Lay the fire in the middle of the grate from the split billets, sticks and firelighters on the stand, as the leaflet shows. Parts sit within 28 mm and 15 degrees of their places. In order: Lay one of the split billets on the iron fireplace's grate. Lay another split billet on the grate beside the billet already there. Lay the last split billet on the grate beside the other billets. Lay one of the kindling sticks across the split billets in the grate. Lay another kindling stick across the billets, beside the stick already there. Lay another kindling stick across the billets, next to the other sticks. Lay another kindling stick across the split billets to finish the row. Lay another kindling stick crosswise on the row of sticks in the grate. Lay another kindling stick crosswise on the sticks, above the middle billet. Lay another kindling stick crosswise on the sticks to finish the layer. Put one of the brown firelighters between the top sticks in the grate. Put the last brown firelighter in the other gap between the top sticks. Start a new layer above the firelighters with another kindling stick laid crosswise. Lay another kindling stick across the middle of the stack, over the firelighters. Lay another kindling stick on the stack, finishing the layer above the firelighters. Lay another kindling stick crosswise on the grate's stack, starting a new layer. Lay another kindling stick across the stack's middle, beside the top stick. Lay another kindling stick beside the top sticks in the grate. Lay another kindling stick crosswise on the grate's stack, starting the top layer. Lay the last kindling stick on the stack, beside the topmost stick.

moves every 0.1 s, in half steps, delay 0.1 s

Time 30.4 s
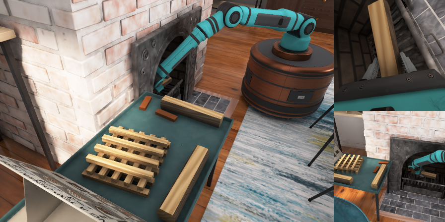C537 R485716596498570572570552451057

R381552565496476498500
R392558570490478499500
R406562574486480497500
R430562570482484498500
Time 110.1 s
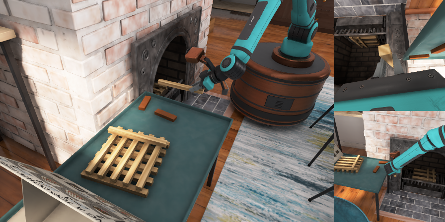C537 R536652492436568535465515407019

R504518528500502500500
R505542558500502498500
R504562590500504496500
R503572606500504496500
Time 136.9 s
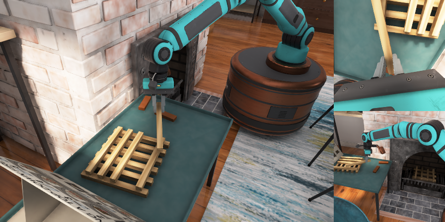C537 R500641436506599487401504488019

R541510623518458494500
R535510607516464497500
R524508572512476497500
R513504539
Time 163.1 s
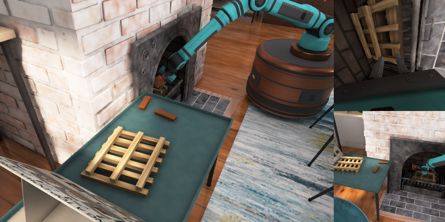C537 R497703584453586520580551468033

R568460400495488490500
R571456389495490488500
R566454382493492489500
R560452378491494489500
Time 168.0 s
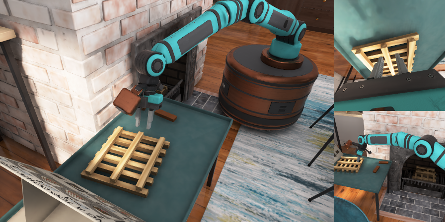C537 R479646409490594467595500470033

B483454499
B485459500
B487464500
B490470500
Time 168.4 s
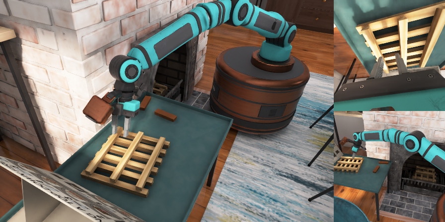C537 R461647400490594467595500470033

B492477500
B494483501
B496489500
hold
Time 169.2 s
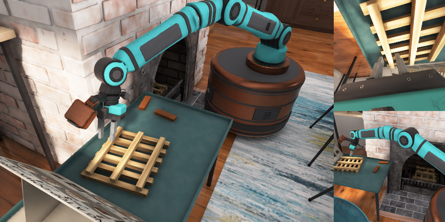C537 R454646396490594467595500469033

R494538499
R494552499
R498552500
R500542500
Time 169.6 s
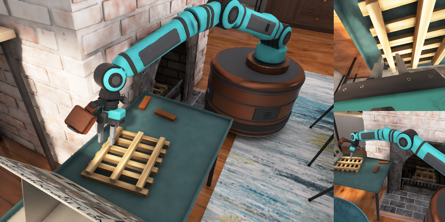C537 R453653396490594467595500469033

R502532500
R502522500
hold
hold
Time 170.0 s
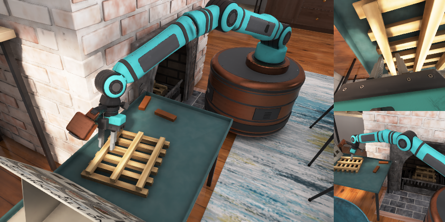C537 R453658396490594467595500469033

R502500502500502502477
hold
hold
R502500500500500500500
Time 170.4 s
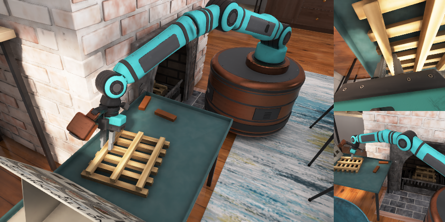C537 R453658396489594467595500469019

R502498500
R502486502
R502472504500502500500
R501458516502508500500
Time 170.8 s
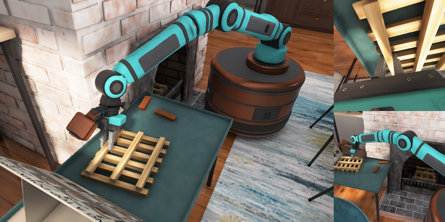C537 R453656396489594467595500469019

R500454528504518498500
R498452542504526498500
R498454546504530498500
R499470536504522498500
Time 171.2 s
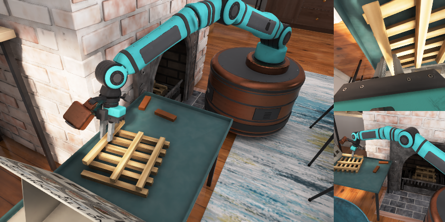C537 R452649402487595471590499457019

R502482520
hold
hold
hold
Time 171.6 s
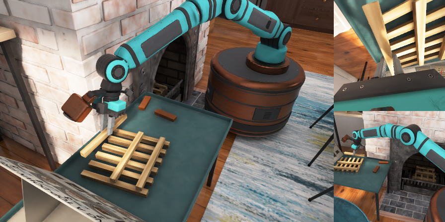C537 R452647404486595473588499452019

hold
B501502500
B503508500
B506517500
B510527500
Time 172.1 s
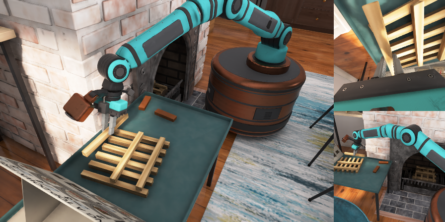C537 R455646406486595472588499452019

B513535500
B516543500
B519549500
B521555500
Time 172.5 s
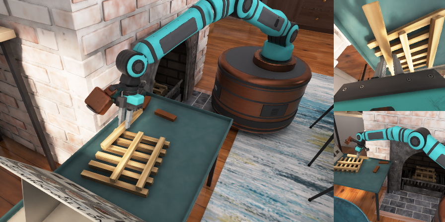C537 R472646415486595473588499452019

B523560500
R498508500500502500500 B525564499
B525566498
B524565500
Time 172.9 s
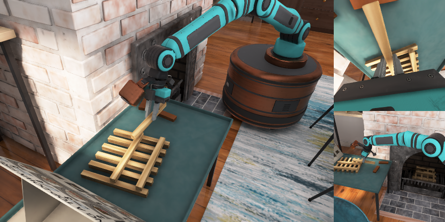C537 R497646430486595472588499452019

B523563501
B523560499
B520557499
B518552500
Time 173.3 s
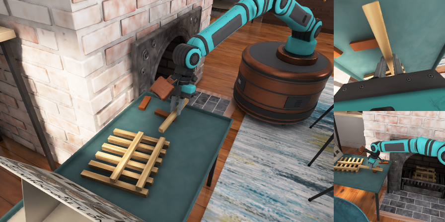C537 R520648443486595473587499451019

B517546501
B514539501
B513531501
B510522501
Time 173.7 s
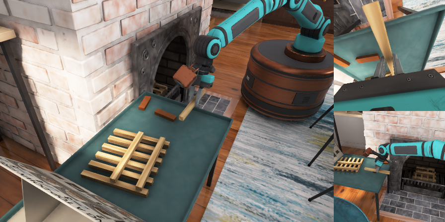C537 R538645453485595472587500451019

B506512501
hold
hold
hold
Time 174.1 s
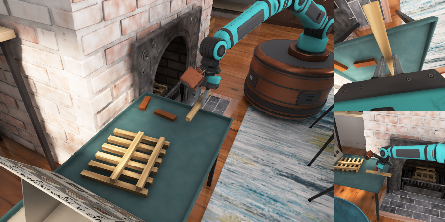C537 R541647453486595473588499452019

hold
hold
hold
R505496536502516496500
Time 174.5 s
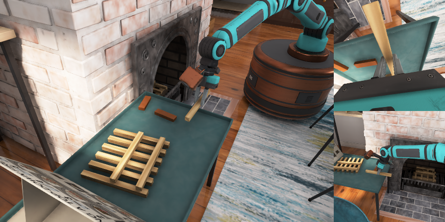C537 R540647453485595473587499452019

R510492571505532492500
R513488603507546487500
R516490615509552487500
R516496617511554487500
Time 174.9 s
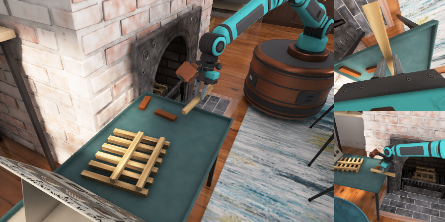C537 R542645467486597479575496434019

R518500617511556487500
R518506617511556489500
R516512615511556489500
R516520613511554491500
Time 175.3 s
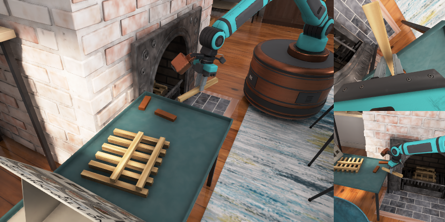C537 R544646486487598488549496413019

R516530609511554491500
R513536607513554491500
R511544603513556491500
R509550600513556491500
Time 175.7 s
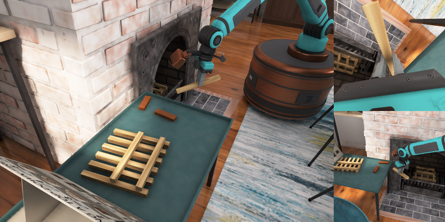C537 R546651504490600498520500402019

R505554598513556493500
R502558594514554495500
R500560592514554497500
R496562591512554497500
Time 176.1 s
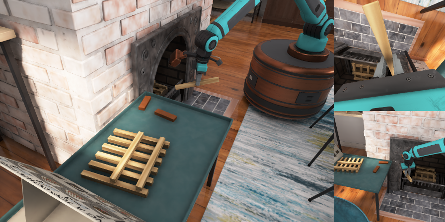C537 R547661520495600508488507401019

R492562591512556499500
R488562589512556499500
R480560588512556503500
R472558589512554505500
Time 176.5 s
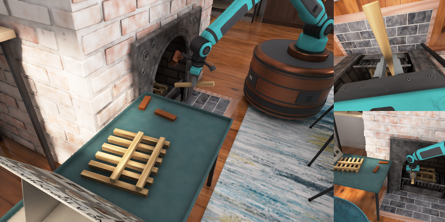C537 R544671535499599515457513411019

R463558588510554505500
R458558588511554507500
R453558584509554509500
R449558583509554511500
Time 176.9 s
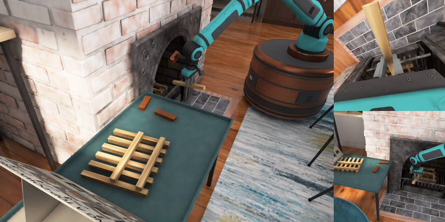C537 R537681549501598521430516430019

R445556581507554513500
R441556581507554515500
R439554580508554517500
R435554578508554517500
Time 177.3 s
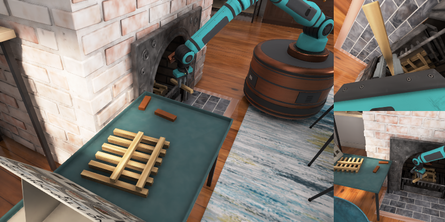C537 R528690563501597524411512456019

R432552576508552519500
R430552574510552519500
R430550572510552521500
R428548569510552521500
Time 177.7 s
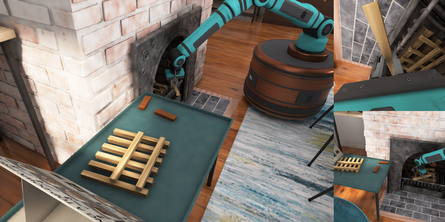C537 R516699575499596529401503486019

R428546569510552523500
R426544569510552523500
R428546567510550523500
R428548567510550523500
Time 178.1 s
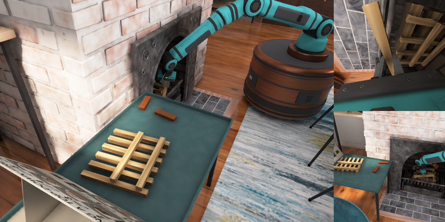C537 R503707586496594535402490516019

R429552564508548523500
R437560558508544521500
R446568549508538519500
R465566533505524514500
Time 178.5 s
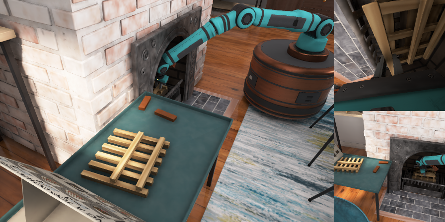C537 R492716596495591540411478540019

R481556518503512508514
R495532506
R500516502500502502500
hold
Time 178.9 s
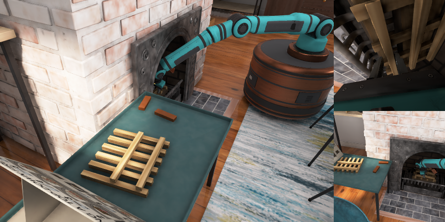C537 R490724598495591542414475545033

R500498498
R501482492
R504464482500498500500
R511446465498492498500
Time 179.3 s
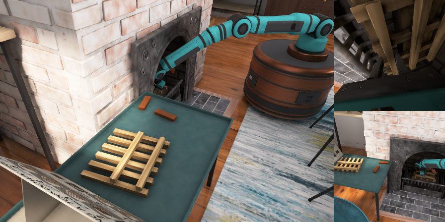C537 R490722597495591542414474545033

R516440454498488496500
R515454463498488496500
R510474479498494498500
hold
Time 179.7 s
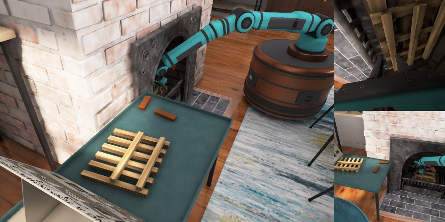C537 R492714591494591540411476540033

R502498500
hold
hold
R514490475498486498540
R528478447498470496540
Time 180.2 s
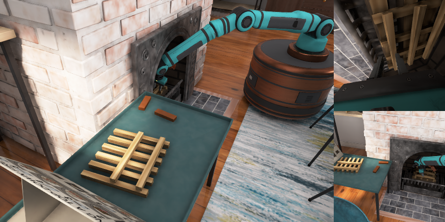C537 R492714590494592540411477539037

R538468424495458494540
R543464416495452494540
R547466416494452495533
R549466413494450495500
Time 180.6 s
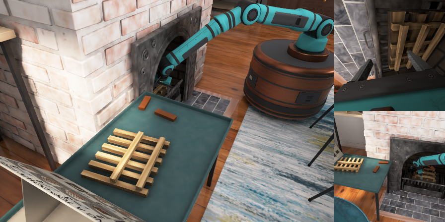C537 R499708577487593535403481515110

R549464413494450497500
R549464413494452497500
R551462413494452499500
R553462413494452499500
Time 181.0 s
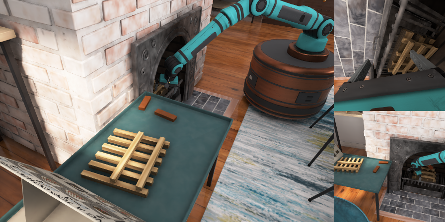C537 R507703563480594527402483488110

R553462415494450499500
R553462413494450501500
R551462415494450501500
R551462415494452503500
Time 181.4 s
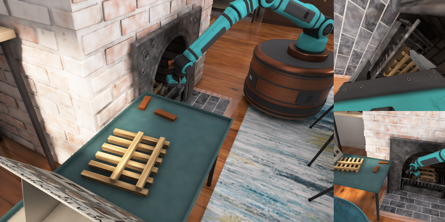C537 R516696549474595517410482461110

R551460417494452503500
R549460417494452505500
R547456418494450505500
R543456420497450506500
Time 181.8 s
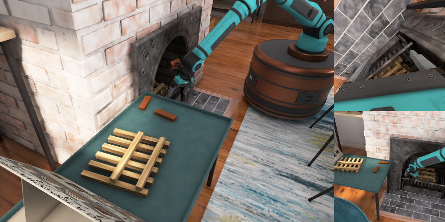C537 R524690535469595506425479438110

R537454420497452506500
R531452421497452508500
R522448426499452508500
R514446429499452510500
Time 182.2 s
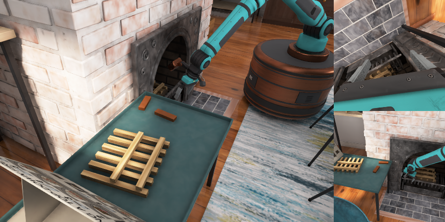C537 R529682522465593495446476419110

R502442432501452510500
R494442436501452512500
R486440437501452512500
R482438437501452514500
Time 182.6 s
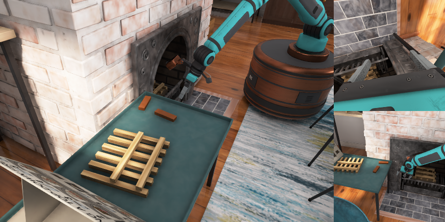C537 R529673511462591486472474407110

R478438438501452514500
R476440438503452516500
R472442436503454516500
R470446434504454518500
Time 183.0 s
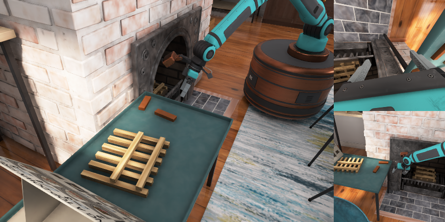C537 R525662500459588477501475403110

R468452433502454518500
R468456431502454520500
R468462429502454520500
R465466427504454520500
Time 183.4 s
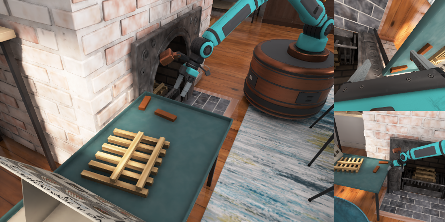C537 R520655489458585467529478407110

R465474425504454520500
R465478423502456522500
R467486421500456522500
R467492419500456522500
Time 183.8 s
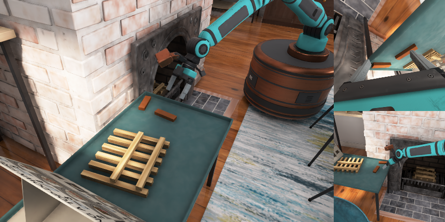C537 R514651476458581458554485417110

R469502418500456522500
R469508416498456524500
R471514418496456524500
R473516424496458524500
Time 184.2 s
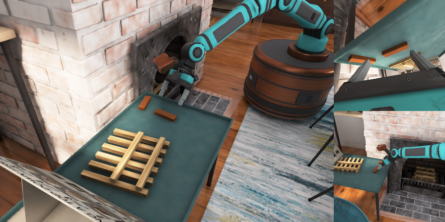C537 R508652462460575448575494434110

R481514443496468518500
R489508463497478512500
R494502482
hold
